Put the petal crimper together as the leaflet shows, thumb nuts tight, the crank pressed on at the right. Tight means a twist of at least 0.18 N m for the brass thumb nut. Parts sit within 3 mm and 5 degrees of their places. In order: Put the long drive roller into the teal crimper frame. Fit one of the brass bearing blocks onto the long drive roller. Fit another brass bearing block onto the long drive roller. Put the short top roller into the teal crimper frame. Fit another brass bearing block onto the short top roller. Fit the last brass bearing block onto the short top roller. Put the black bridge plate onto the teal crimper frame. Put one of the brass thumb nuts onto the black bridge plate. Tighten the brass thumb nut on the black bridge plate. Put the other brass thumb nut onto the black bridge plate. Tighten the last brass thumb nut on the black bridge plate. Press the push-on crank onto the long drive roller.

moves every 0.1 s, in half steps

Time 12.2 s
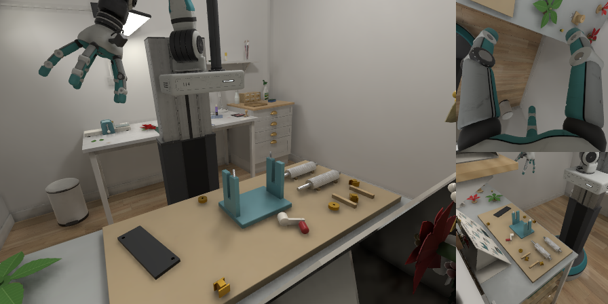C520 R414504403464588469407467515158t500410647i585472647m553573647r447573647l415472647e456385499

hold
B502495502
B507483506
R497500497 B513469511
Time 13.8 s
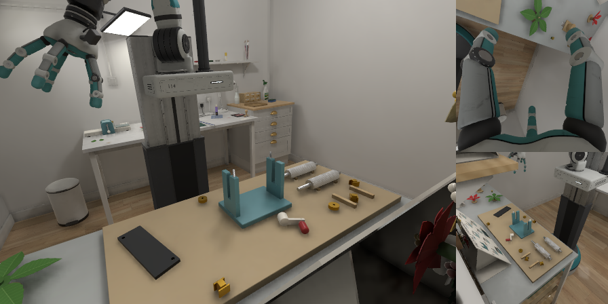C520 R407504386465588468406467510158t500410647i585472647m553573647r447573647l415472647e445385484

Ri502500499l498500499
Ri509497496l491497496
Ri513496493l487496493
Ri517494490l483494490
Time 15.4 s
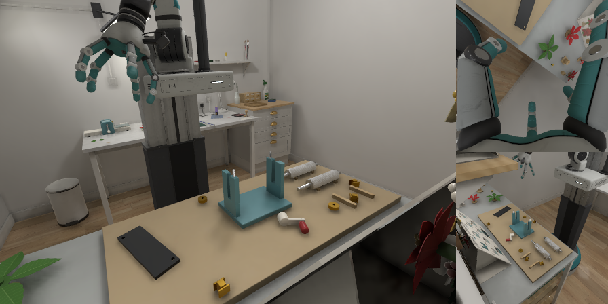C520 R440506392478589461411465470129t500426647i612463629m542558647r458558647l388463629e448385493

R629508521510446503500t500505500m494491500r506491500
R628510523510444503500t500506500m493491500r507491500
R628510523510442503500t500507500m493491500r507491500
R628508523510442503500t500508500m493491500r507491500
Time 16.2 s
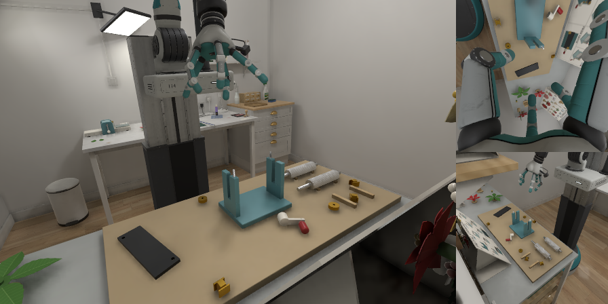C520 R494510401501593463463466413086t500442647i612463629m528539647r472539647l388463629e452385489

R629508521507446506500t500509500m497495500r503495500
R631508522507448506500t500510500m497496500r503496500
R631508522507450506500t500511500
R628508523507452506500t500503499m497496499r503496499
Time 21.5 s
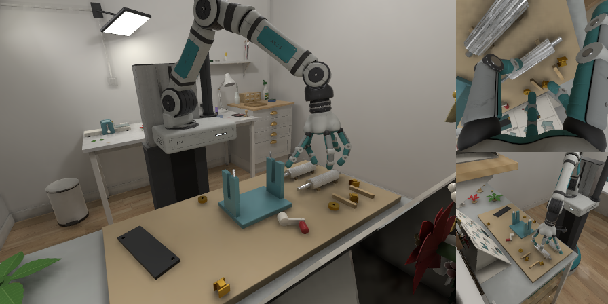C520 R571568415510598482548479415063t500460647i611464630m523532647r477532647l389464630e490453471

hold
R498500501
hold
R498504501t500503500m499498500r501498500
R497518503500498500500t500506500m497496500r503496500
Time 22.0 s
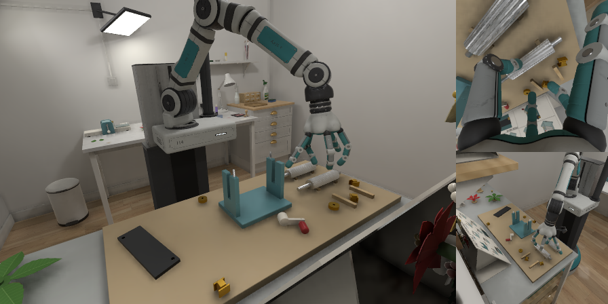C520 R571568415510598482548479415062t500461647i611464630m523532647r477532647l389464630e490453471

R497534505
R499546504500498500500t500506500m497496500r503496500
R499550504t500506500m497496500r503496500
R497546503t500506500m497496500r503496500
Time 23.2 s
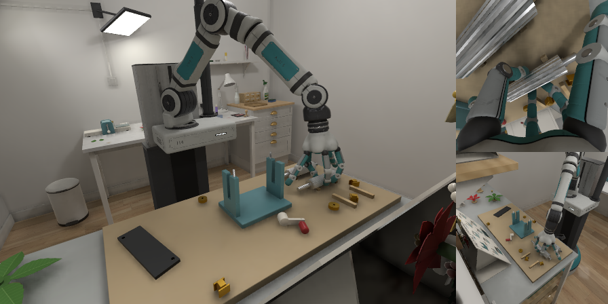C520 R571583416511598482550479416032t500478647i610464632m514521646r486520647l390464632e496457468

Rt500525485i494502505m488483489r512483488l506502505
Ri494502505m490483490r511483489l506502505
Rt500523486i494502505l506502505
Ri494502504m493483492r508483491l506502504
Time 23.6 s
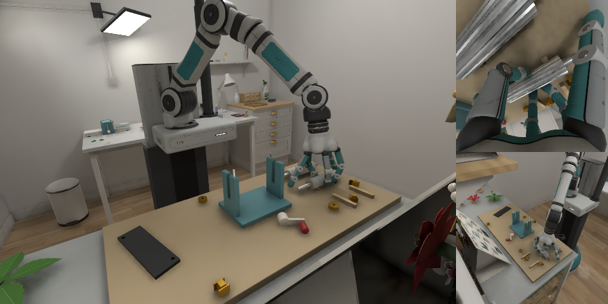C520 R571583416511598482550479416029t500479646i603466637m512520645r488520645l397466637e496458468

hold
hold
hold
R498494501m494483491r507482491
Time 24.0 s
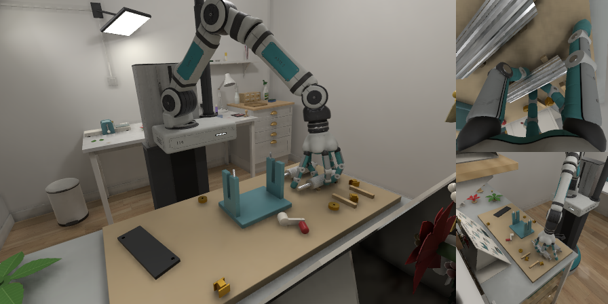C520 R571583416511598482550479416029t500479646i595469643m512520646r488520646l405469643e496458468

R498492501
hold
hold
Rm495482490r506482490
Rm495482491
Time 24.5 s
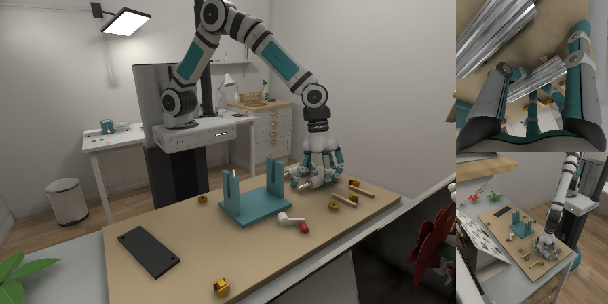C520 R571582416511598482550479416029t500479646i595469643m512520645r488520646l405469643e496457468

hold
hold
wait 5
R498486499
R498474499
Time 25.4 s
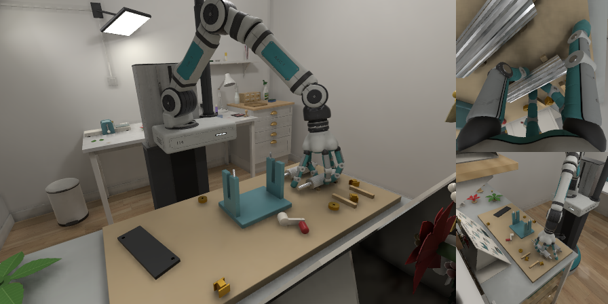C520 R571582416511598482550479416029t500479646i595469643m512519645r488520646l405469643e495457468

R497456497
R494436492500502500500
R488410476498508501500
R480388460496510499500
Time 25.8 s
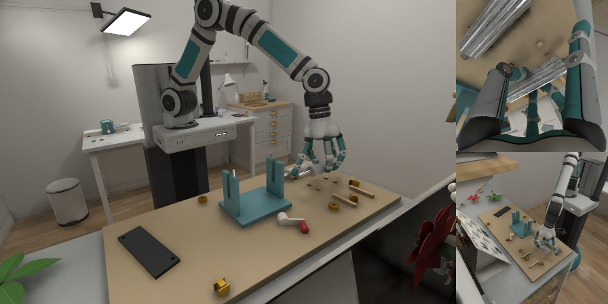C520 R570569413510598481548479415029t500479646i595469643m512519645r488520646l405469643e490453470

R465386452487506480500
R451394450475500460500
R430404451467496454500
R412416450462494457500
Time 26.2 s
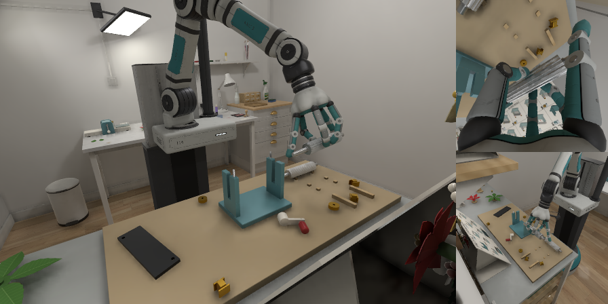C520 R563548403528591469541459418029t500479646i595469643m512519645r488519646l405469643e470442479

R392446453467496477500
R379474458478498498500
R377504464492500514500
R380528471506502524500
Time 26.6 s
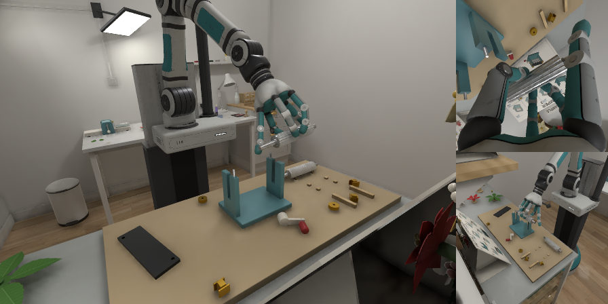C520 R537539392539579452538439430029t500479646i595469643m513519645r488519646l405469643e455438488

R395544481514502526500
R415548486515502522500
R438542492512502516500
R460532496510502511500
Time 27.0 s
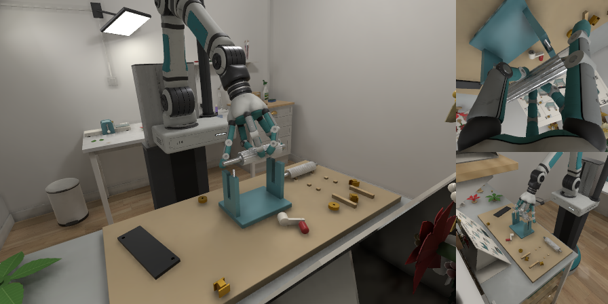C520 R518549388526588460545452425029t500479646i595469643m513519645r488519646l405469643e455439485

R477520500506502508500
R489508501
R496500501
hold
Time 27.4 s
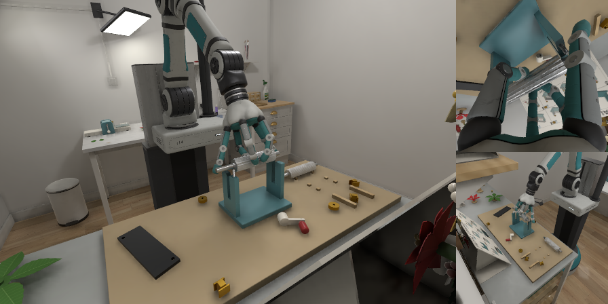C520 R515552388523590462546456423029t500479646i595469643m513519645r488519646l405469643e456439483

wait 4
R498498501
hold
hold
hold
R495508503
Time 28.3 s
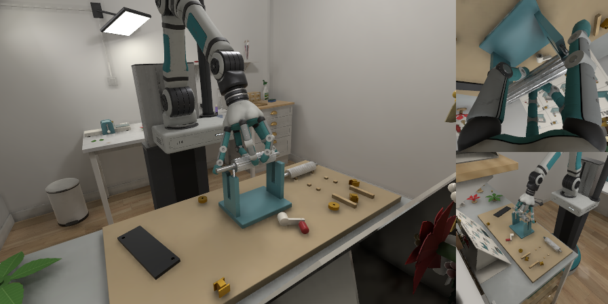C520 R515553388522590462546456423029t500479646i595469643m513519645r488519646l405469643e456439483

R495518503
R496522501
R498522501
R498530501
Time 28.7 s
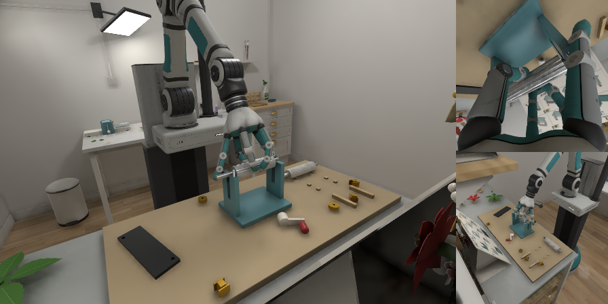C520 R515558388522590462546456423029t500479646i596469643m512519645r488519646l403470642e458440481

R497542503i505498497l495497497
R498550501i505498497l496496497
R498548501i505499497m496485493l496497496
R498536501i505499496l496498496
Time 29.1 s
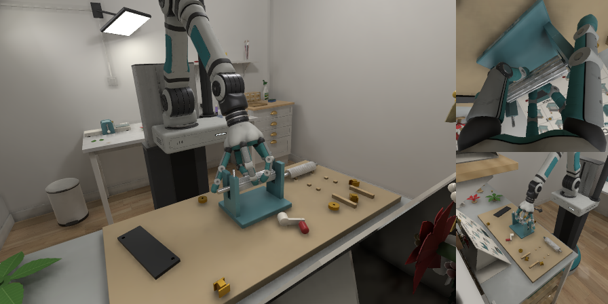C520 R515568388522590462546456423029t500479646i601467639m512520646r488520646l398466638e461441475

R497526503i505499496l495499496
R497512503i505499496l495500496
hold
hold
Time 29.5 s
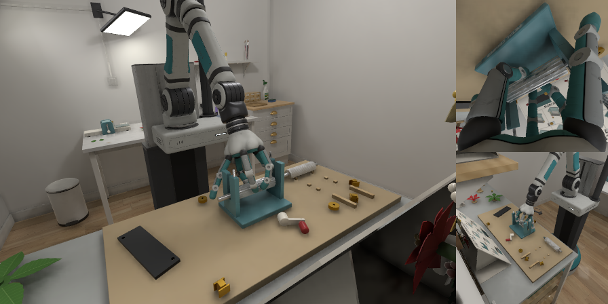C520 R515572388522590462546456423029t500479646i603467638m512520646r488520646l394465634e463442472

R498500501t500518490i503499498m496489495r506487493l497499497
R498502501t500506497i501500500m499496499r502495498l499500500
Rt500499500i499500501m501500500r499500500l501500501
Rm501500500r499500500
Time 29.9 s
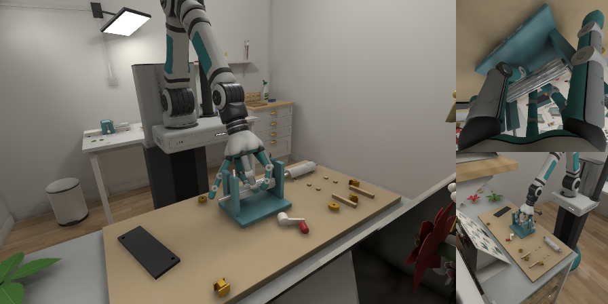C520 R515572388522590462546456423030t500478646i604467637m512520646r488520646l391465632e463442472

Rm501500500r499500500
Rt500500499m501500500r499500500
Rt500498500m502502500r498502500
R497490503t500491500i503499497m506506500r495506500l498499498
R495476505t500490500i507498494m507507500r494506500l496499497
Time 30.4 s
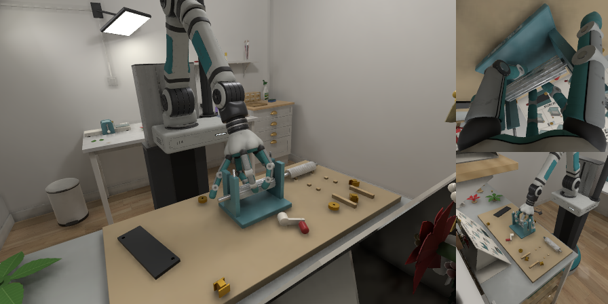C520 R515572389522590462546456423038t500474646i603467638m515523646r485523646l394465634e463442472

R485460517503500503500t500494500i508497494m505504500r496504500l495499496
R472450536507498506500i508497494m502500500r498500500l496499496
R455462561511496507500i505498496l497499498
R436494587511496507500
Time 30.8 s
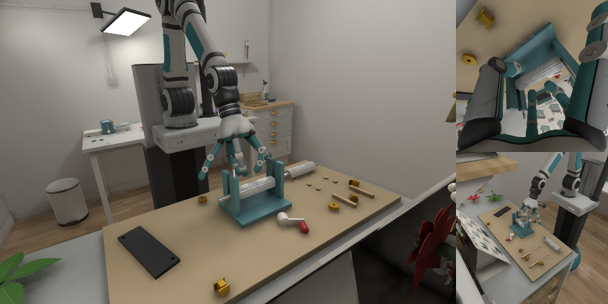C520 R508563399519593467549462422048t500468646i611464631m519526646r481526646l388464630e456439483

R436524589519496513500
R448542573535496524500
R465544549541496525500i501500499
R479536525536498522500
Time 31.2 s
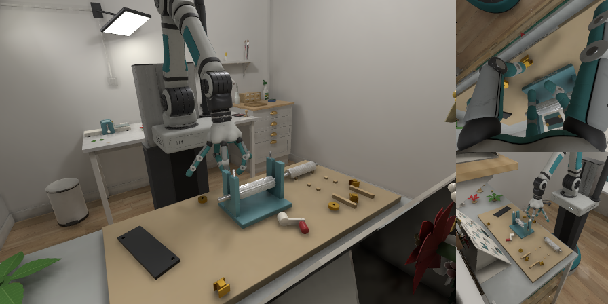C520 R498570413507599487555485418048t500468646i612464630m519526646r481526646l387463629e455439484

R489522512525500515500
R495512505514500508500
hold
R498500501502500501500
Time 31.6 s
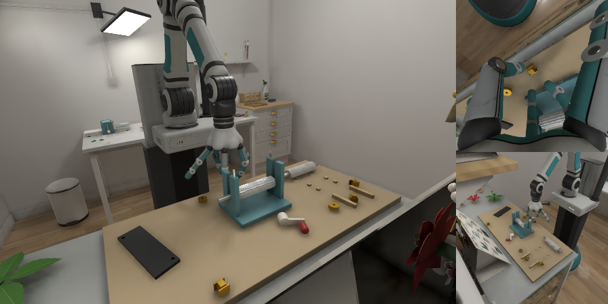C520 R497574415500600499556499417048t500468646i613464629m519526646r481526646l388463629e459440478

hold
hold
R498520499t500501500
R498542499t500505500m498497500r502497500
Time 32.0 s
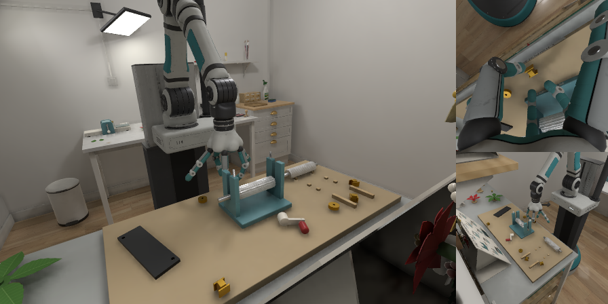C520 R496577415500600500556500417047t500468646i613464629m519526646r481526646l388463629e460441476

R498542501
R499530502t500505500r502497500
R499514502t500505500m498497500r503497500
Rt500505500m498497500r503497500
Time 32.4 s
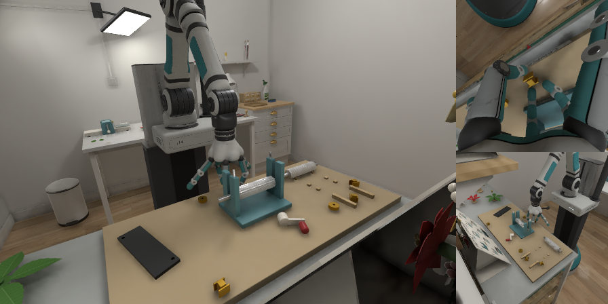C520 R497583415500600500556500417039t500474646i613464629m517523646r483523646l388463629e463442472

Rt500505500m498497500r503497500
Rt500505500m497497500r502496500
Rt500505500m497497500r502496500
Rt500505500m497497500r502496500
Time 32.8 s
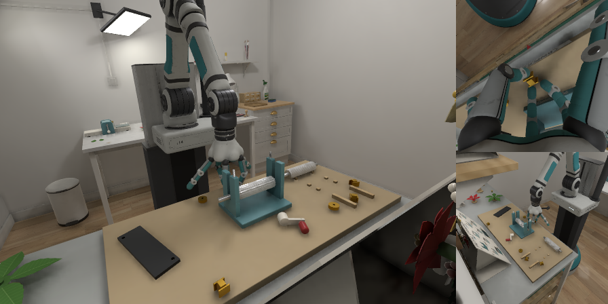C520 R497583415500600500556500417027t500481647i613464629m514519646r487518646l388463629e463442472

Rt500505500m498497500r503496500
Rt500505500m498497500
Rt500503500m498497500r503496500
Rt500499500m498496501r500500499
Rt500504498m499498499r502497498
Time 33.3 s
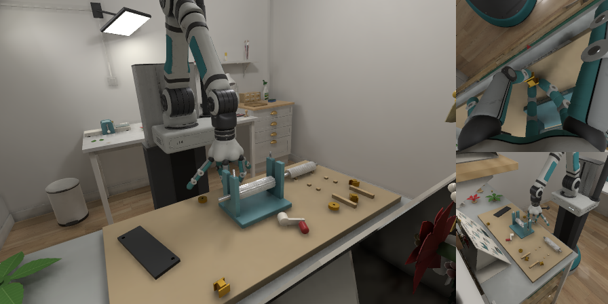C520 R497583415500600500556500417021t500484647i613464629m512517647r489516647l388463629e463442472

Rt500511494i496501504m496494496r505493495l504501503
Rt500518490i494502505m493490492r508488493l506502505
R496490499t500518489m492488492r508487493l506502505
R496478499i494502505l506502505
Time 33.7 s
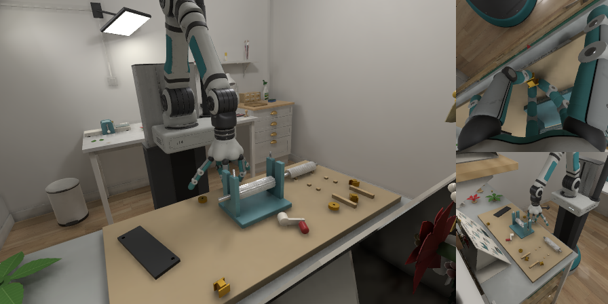C520 R497582415500600500556500417018t500486646i607465634m510516646r490515646l393465634e462442472

R496460499493492496500i494502505l506502505
R495446497484480492500i494502505l506502504
R487428488468460488500i494502504r507488492l506502504
R481420477454440488500i494502504l506502504
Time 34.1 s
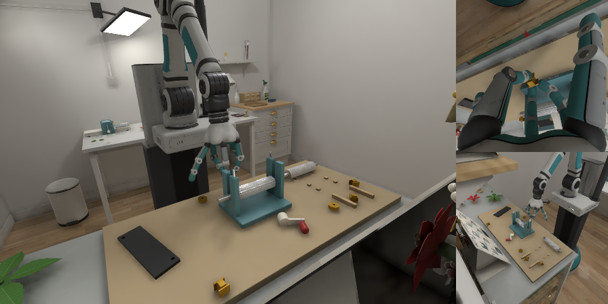C520 R495569412509598483572482433018t500486646i600468639m510516646r490515646l400467639e454439485

R485428463453428496500i494502504l507502504
R494440451461426508500i494502504m494487493r507488493l507502504
R504454437474424520500l507502504
R510462430484420529500l506502503
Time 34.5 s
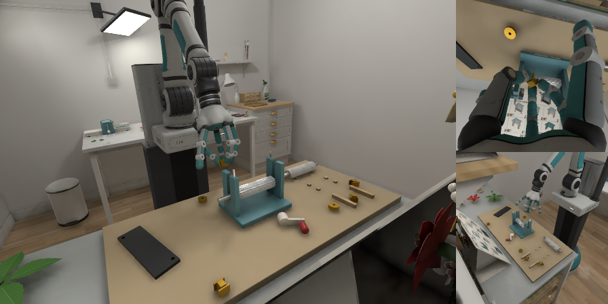C520 R495556400517593467597478489018t500486646i595470643m511516646r490515646l408470644e448438496

R515466425500420533500
R518468424516424535500
R516474430527438532500
R515480442530454527500
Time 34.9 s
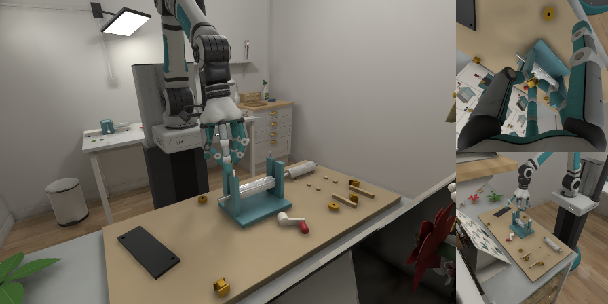C520 R498551387509598483594498535018t500486646i594470644m511516646r490515646l411471645e456440478

R511486457525468517500
R506492470518480509500
R502496484511490505500
R500498492505496503500t500516490m494487492r506487493
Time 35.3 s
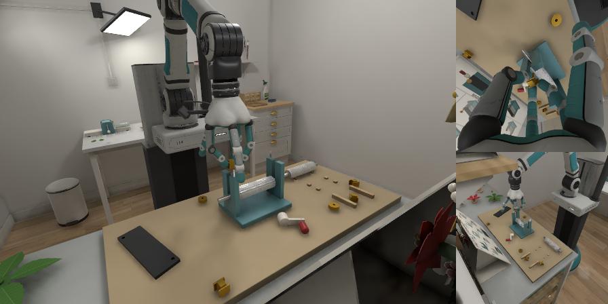C520 R500549380500600500586500551018t500486646i594470644m511516646r490515646l411471645e462444465

hold
hold
hold
R496506501499494498500
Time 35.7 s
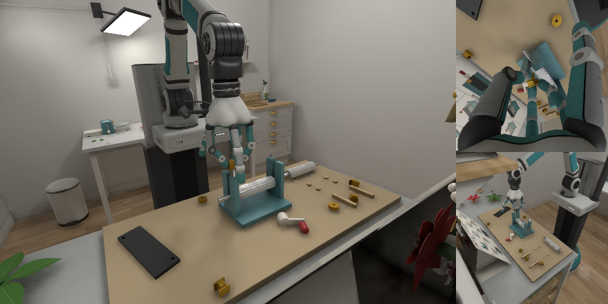C520 R500549379500600500586500551018t500486646i594470644m511515646r490515646l411471645e462445464

R494512500497488497500
R491518502495488497500
R491520502497490497500
R494522500499494498500
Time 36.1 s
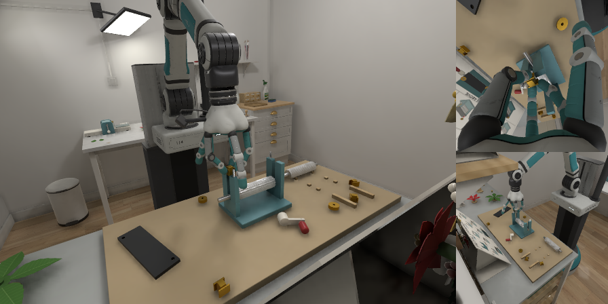C520 R499553380502600498582500558018t500486646i594470644m511515646r490515646l411471645e461445465

R498526499
R499534502
R499540502
R498538501
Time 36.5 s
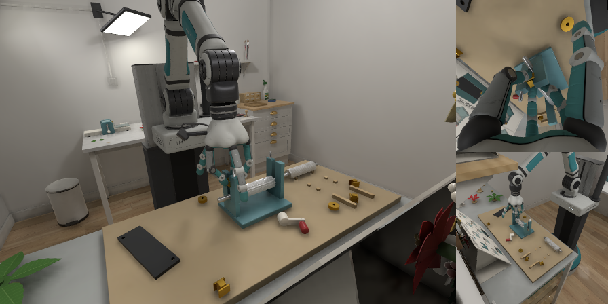C520 R499562379503600497581499559018t500486646i594470644m511515645r490515646l411471645e463446462

R498532501
R498516501
Rm495487492r505487493
R498498501
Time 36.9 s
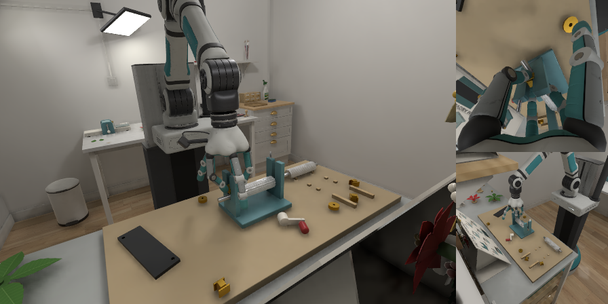C520 R499565379503600497581499559018t500486646i594470644m511515645r490514646l411471645e463447460

hold
Rt500513493m496490495r504490495
R498500501t500504498m499497499r501497499
R498502501t500499500m500501500r500501500
hold
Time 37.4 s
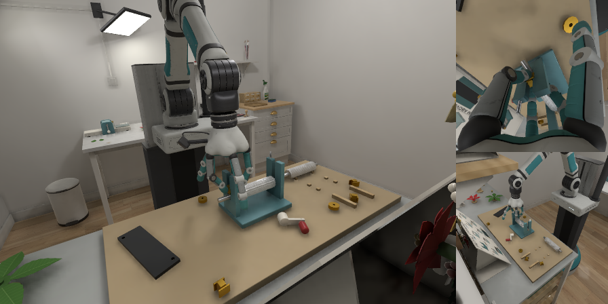C520 R499565379503600497581499559019t500484647i594470644m511516646r489515646l411471645e463447460

Rm501501500r499501500
Rt500500499r499501500
Rt500498499m502502499r498503500
Rt500491499i506498496m504505500r495506500l492498496
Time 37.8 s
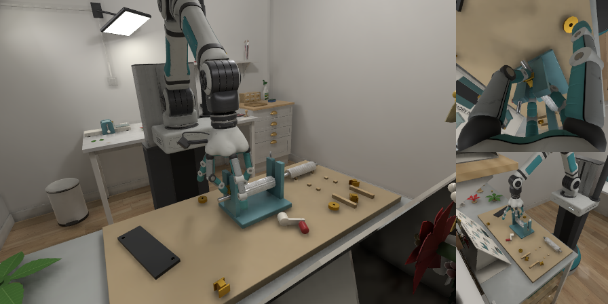C520 R499566379503600497581499559022t500483646i594470644m512517646r489516646l411471645e463447460

R498492501t500494500m502502500r497504501
R500478500t500493500i510497493m504505501r495507501l488496493
R500460500t500493501i511496492m505506501r495506501l487496492
R498442501t500491500i511496491m506508501r495507500l488496491
